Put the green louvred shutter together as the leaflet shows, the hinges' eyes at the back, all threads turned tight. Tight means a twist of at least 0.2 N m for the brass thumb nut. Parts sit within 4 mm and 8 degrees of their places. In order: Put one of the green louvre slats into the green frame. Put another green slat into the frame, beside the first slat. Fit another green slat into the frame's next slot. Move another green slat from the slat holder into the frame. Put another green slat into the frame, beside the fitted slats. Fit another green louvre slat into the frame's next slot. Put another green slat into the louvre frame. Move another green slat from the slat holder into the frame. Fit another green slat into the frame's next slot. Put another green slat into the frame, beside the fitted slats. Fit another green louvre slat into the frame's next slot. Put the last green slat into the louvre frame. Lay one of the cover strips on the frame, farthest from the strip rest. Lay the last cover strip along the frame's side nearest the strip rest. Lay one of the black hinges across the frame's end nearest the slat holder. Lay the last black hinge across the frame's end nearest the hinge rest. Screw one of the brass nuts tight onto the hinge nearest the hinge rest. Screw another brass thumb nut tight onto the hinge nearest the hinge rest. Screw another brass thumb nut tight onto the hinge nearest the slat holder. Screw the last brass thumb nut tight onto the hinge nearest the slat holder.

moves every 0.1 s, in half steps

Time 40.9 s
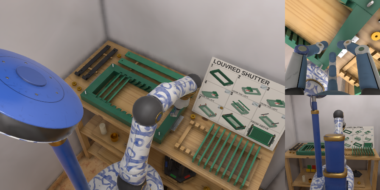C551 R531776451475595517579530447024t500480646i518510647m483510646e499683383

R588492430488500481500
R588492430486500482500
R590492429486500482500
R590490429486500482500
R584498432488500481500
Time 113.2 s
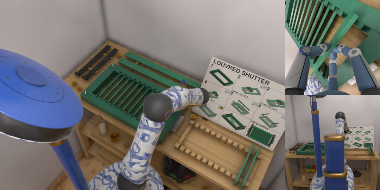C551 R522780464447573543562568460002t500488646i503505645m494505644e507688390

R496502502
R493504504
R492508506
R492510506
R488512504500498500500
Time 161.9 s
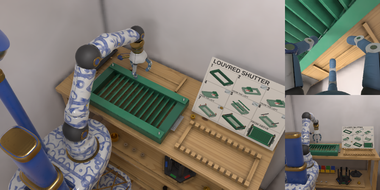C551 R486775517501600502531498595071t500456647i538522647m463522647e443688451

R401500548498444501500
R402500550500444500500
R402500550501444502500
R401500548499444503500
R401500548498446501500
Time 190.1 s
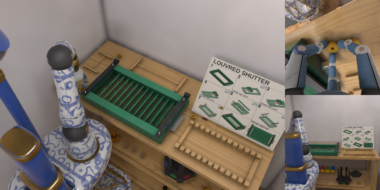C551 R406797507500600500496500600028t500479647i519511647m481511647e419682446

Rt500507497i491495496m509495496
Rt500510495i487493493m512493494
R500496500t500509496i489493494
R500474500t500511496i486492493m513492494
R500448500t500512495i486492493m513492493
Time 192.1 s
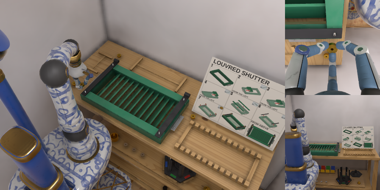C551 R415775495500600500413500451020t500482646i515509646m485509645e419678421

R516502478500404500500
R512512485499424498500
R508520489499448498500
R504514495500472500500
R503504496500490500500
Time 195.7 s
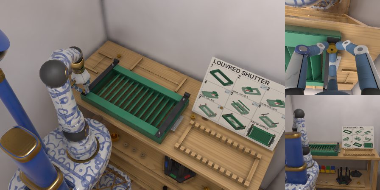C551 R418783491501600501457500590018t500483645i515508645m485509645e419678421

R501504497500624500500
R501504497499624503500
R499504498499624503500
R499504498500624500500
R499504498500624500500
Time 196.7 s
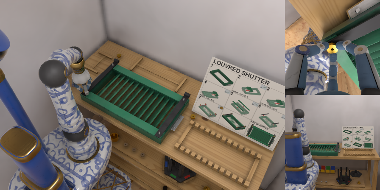C551 R418783491500600500598500478018t500483645i515509645m486510645e418678421

R497502499501624502500
R497504499501624502500
R497502499500616500500
R497502499500574500500
R497502499500530500500
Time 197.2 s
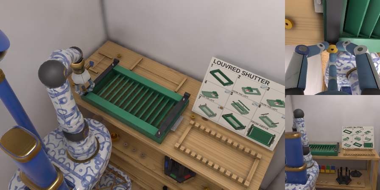C551 R418783491500600501545500411018t500483645i515509645m486509645e418678421

hold
hold
Rt500514493i483489490m513489491
R497498499500492500500t500505498i494496497m505496498
R497494499500450500500t500499500i500501500m499500500
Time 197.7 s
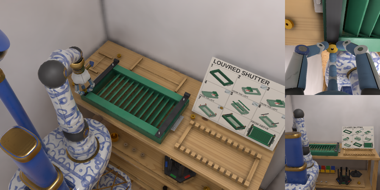C551 R418782491500600500549500413020t500482646i516509646m486509645e418678421

R498490501500404500500t500499500i500501500
R498490501500382500500t500499500i501500500m499501500
R500494500500378500500t500499499i500499499
R502500499499378498500m499501500
R500500500499378498500
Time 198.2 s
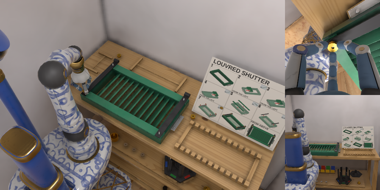C551 R418781491501600500600499502024t500480645i517510646m484510645e418678420

R500500500498378501500
R500500500498376501500t500500501i501501500
R500500500500376500500t500499501i502501501m498500501
R500500500500378500500
R500500500500378500500t500498501m498501501
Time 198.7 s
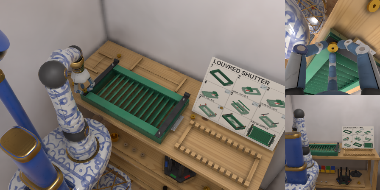C551 R418781491500600500542500591026t500479646i519511646m482511646e418678420

R500500500500378500500i501501500
R500500500500378500500m498501500
R500500500499378498500
R500500500499378498500i501500500m499500500
R500500500500378500500
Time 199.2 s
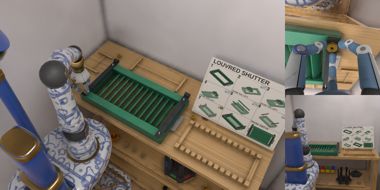C551 R418781491500600500437500577030t500477647i520511646m480511646e419678421

R502500499500378500500
R500500500500378500500
R500500500500378500500
R500500500500378500500
R500500500502376499500
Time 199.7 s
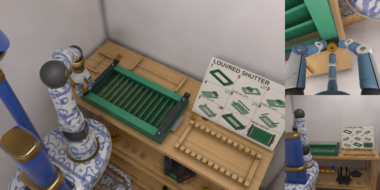C551 R418781491500600500403500477030t500477647i520511646m480511646e419678421

R500500500502376499500
R502506499499378498500
R500510500499386498500
R500508500500428500500
R499502498500472500500
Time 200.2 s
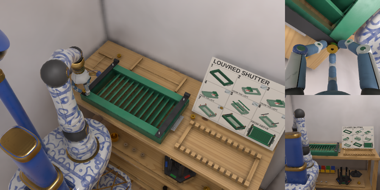C551 R418783491500600500456500410030t500477647i520511646m480511646e420678422

hold
R500500500
Rt500503500i498499500m501499500
R503500501t500505500i496498500m503498500
hold
Rt500500499i497498500m503498500
R502500499500508500500t500505498i495497498m505497498
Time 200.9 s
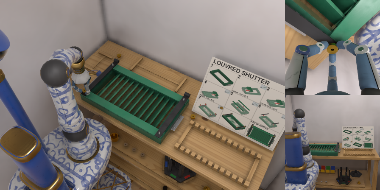C551 R418783491500600500457500410023t500480647i517510647m482510646e420678422

R502500499500550500500t500510496i490494495m510495495
R500500500500596500500t500512495i488494493m512493493
R500498500500618500500t500512494i487493492m513492492
R500498500500622500500t500512494i486492492m514491492
R500498500500622500500t500514493i484491491m516490491
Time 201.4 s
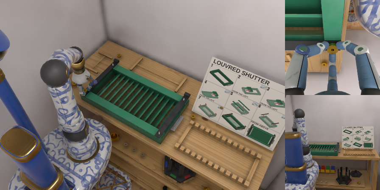C551 R418783491500600500405500468020t500483646i515509645m484509645e419678422

R499498498500622500500t500515492i482489489m518489489
R499498498500622500500
R500498500501624502500
R500498500501624502500t500515492i481489488
R500496500500622500500
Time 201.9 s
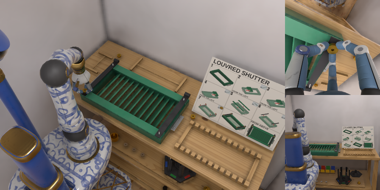C551 R418783491500600500422500563019t500483646i515508645m484509645e419678422

R500496500500622500500
R500498500500622500500
R500498500500622500500
R500496500500622500500
R500496500502624499500
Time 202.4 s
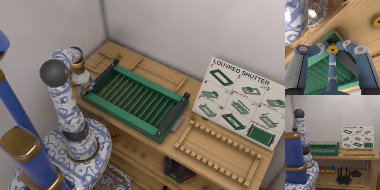C551 R418783491500600500533500594019t500483646i515509645m484509645e419678422

R500498500502624499500
R502496499501622502500
R502496499501622502500
R500498500500622500500
R500496500500622500500
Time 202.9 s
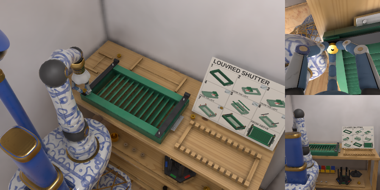C551 R418783491500600500599500511019t500483646i515508645m485509645e419678422

R502496499500624500500t500516492m518489489
R502496499502624499500
R502496499500622500500
R502496499500614500500m518490489
R500496500500572500500
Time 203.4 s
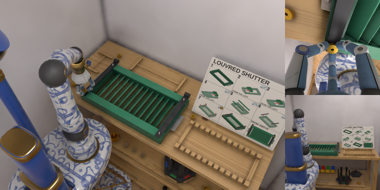C551 R418783491500600500555500416019t500482646i515508645m485508645e418678422

R502496499500528500500
hold
Rt500514493i483491490m516491491
Rt500511495i486493492m513493493
R502494499t500504499i495497498m505498498
R502492499500490500500t500499500i501500500m499500500
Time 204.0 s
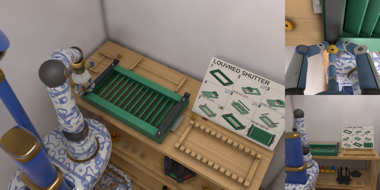C551 R418783491500600500545500411021t500481647i516508646m484509646e418678422

R502490499500450500500i501501500m499500500
R500488500500406500500t500499499i502501499m499501499
R500492500500382500500t500499499
R500498500500378500500
R500500500500378500500t500498501i502501501m499501501
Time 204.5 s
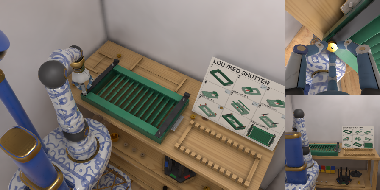C551 R419781491500600500598500479025t500479646i518510645m482510645e418678421

R499500498500378500500t500498501i502502501m498501501
R499500498500376500500m498501501
R500500500500376500500t500499500i501501501m499501501
R501500502500378500500t500499500
R500500500499378498500
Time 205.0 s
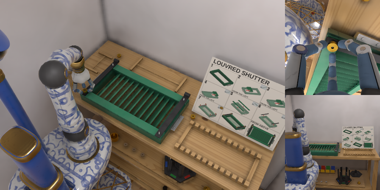C551 R418781491500600500569500572030t500477646i520511647m480511647e418678421

R500500500499378498500
R500500500500378500500
R502498499500378500500
R502498499500378500500
R500500500500378500500
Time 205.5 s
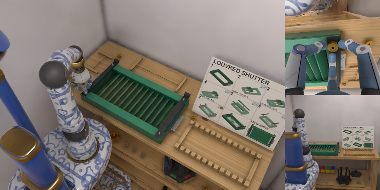C551 R418781491500600500455500589030t500477647i520511647m480511647e419678420

R500500500499378498500
R500500500499378498500
R500500500500378500500
R500500500500378500500
R500498500500376500500
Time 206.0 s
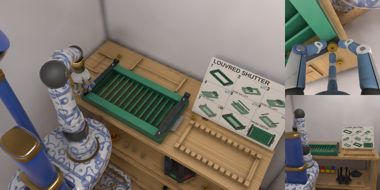C551 R418781491500600500400500499030t500477647i520511647m480511647e419678421

R500498500500376500500
R500502500500378500500
R500508500502378499500
R500512500502386499500
R500510500499428498500
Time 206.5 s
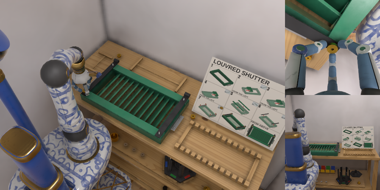C551 R418783491500600500452500412030t500477647i520511647m480511647e420678421

R500504500499472498500
hold
hold
R500498500t500503500i497499500m503499500
R500496500t500505500i495498500m504498500
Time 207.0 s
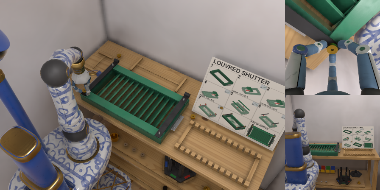C551 R418783491500600500457500410027t500479647i519511647m482511647e420678422

Rt500501500i499499500m501499500
R500500500501508502500t500508497i490494495m510494495
R500500500501550502500t500513494i484491491m516490491
R500500500500596500500t500510495i487493493m513492493
R500498500500618500500t500511494i486493492m514491492
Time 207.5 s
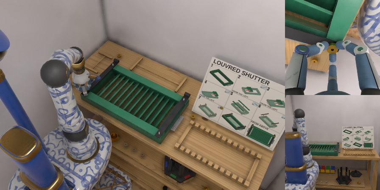C551 R418783491500600500421500439020t500482646i515508645m485509646e420678422

R500498500500622500500t500513494i484492491m516490491
R500498500500622500500t500515492i480490488m519488488
R500498500500622500500t500518491i477489486m522485485
R500498500500622500500
R500498500501622502500t500517491i476490486
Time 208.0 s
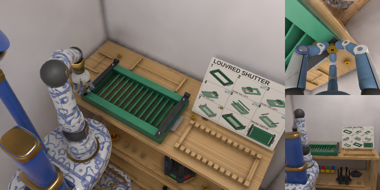C551 R418783491500600500410500544019t500483645i515507645m486510645e419678422

R500498500501622502500i477491486
R502498499500624500500t500516492i477491487m520485486
R502498499500624500500
R502498499500622500500
R502498499501622502500t500515492i478492487m520485487
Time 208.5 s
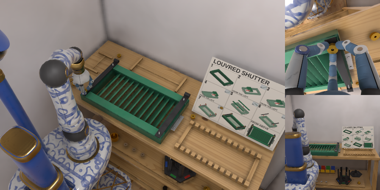C551 R418783491500600500500500600019t500483645i515507645m485510646e419678422

R502498499501622502500m519485487
R502498499500622500500
R502498499500624500500i478493487
R502496499500624500500t500515493
R502496499501622502500
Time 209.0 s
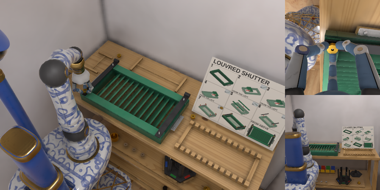C551 R418783491500600500590500543019t500482646i515508645m485509646e419678422

R502498499501622502500
R501498497500622500500
R501498497500624500500i479494489m518486488
R501496497500624500500
R501496497500622500500
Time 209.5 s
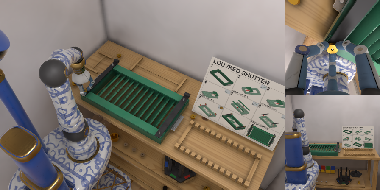C551 R418783491500600500578500437019t500482646i514508645m485508646e418678422

R501498497500614500500
R499498498500572500500t500514493i481494490m518487489
R499496498500528500500m518488489
hold
Ri482493490
Rt500510495i486495493m513491492
Rt500504499i495498498m505497498
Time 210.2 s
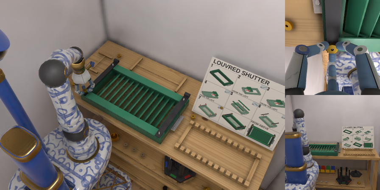C551 R418783491500600500544500410019t500482646i514509645m484508646e418678422

R499492498500492500500t500499500i501500500m499500500
R499488498500450500500t500499500i501501500m499501500
R500486500500404500500t500499499i501501499m499501499
R502492499500382500500t500498500m499501500
R500498500500378500500t500498500i502501500m498501500
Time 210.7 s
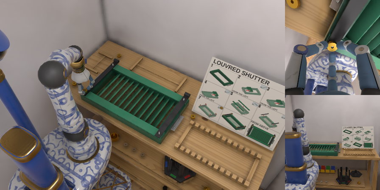C551 R418781491500600500580500440023t500480646i516510645m483509646e418678420

R500500500500378500500i503502501m498502501
R500500500499378498500t500499500
R500500500499378498500i502501501
R500500500500378500500t500499500m499501500
R500500500500378500500i501500500
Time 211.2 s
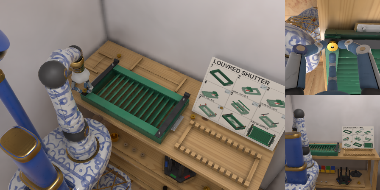C551 R418781491500600500584500555029t500478646i519511646m481511647e418678420

R500500500500378500500i501500500
R500498500500376500500
R500498500499376498500
R502500499499378498500
R500500500499378498500
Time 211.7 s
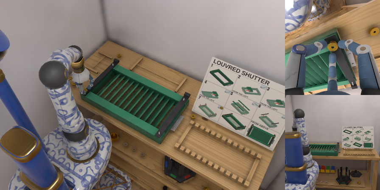C551 R418781491500600500487500599030t500477646i520511646m480512646e419678420

R500500500500378500500
R500500500500378500500
R500500500499378498500
R500500500499378498500
R500500500500378500500
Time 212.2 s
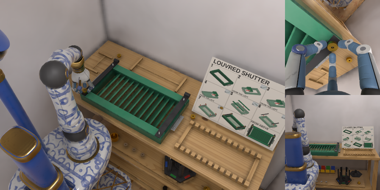C551 R418781491500600500405500532030t500477646i520511646m480512646e419678420

R500500500500378500500
R500498500499378498500
R500500500499376498500
R502508499500378500500
R502514499500386500500
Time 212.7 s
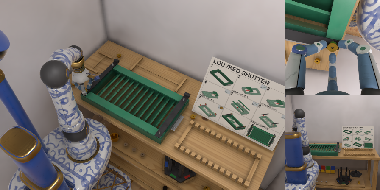C551 R418782491500600500430500428030t500477646i520511646m480512646e420678421

R500512500500428500500
R500504500500472500500
hold
hold
Rt500502500i498499500m502499500
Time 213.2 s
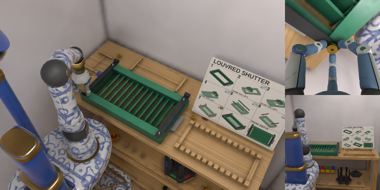C551 R418783491500600500457500410030t500477646i520511646m480512646e420678422

Rt500504500i496498500m504498500
Rm504498500
Rt500500501i499499500m501499500
Rt500507497i490494495m510494495
Rt500516492i480489488m520488488
Rt500517491i479488486m522487486
Rt500515492i481490488m520488487
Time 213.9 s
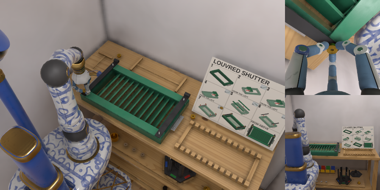C551 R419783491500600500457500410019t500482645i514508645m484509646e420678422

R500498500500508500500t500514493i482490489m520489488
R500498500500550500500i481490489
R500498500500594500500t500515492m521488487
R500498500500618500500t500516492i479490487m521486486
R500498500500622500500t500518491i476489485m523485484
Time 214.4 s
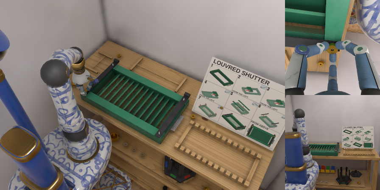C551 R418783491500600500415500448019t500483645i515507645m485510645e420678422

R500498500500622500500
R500498500500622500500t500517491i476490485
R500498500500622500500
R500498500500622500500t500516492i477490486m522485485
R500498500500624500500
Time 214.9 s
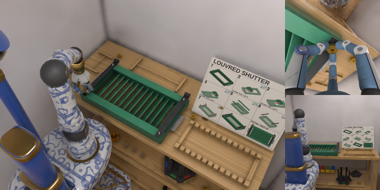C551 R418783491500600500422500563018t500483645i515507645m485510645e419678422

R501498502500624500500
R503498501501622502500t500515492i477491487m521485486
R502498499501622502500
R502498499500622500500
R502498499500622500500i478491487m520485486
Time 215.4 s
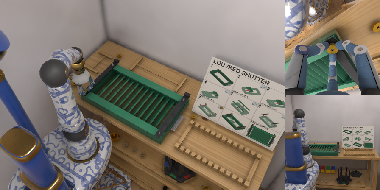C551 R418783491500600500522500597019t500483645i515508645m485509645e419678422

R502498499500622500500
R502498499500624500500i478492487
R502498499500624500500
R502498499500622500500
R501498497500622500500
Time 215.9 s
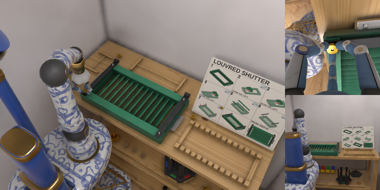C551 R418784491500600500598500522019t500483645i515508645m485509645e419678422

R501498497500622500500
R501498497500622500500
R501496497500624500500
R501496497500624500500
R501498497502614499500
